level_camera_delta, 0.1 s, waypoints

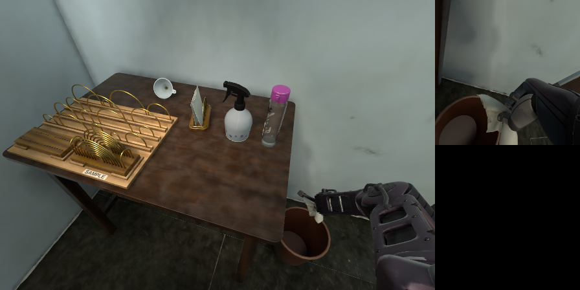R 397 759 393, -2 100 2, 72 0 70, 0, tips 13 26 104, 18 38 104, 4 37 105, -11 38 103, -23 40 92. Base. Head -12 46. Camera 1245, 0 72 70, 100 0 0

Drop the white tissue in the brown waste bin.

R503513502498503498500t504533483i496482489m501491494l500501500 B500499501 E500500
